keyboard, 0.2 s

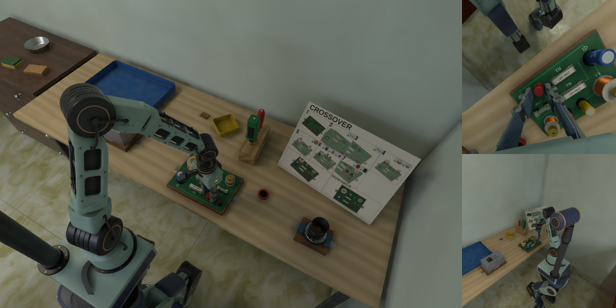R -73 956 530, 0 100 0, -63 0 77, 32. Base. Camera 1010, 1 80 60, 100 -1 0

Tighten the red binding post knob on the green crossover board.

> f1
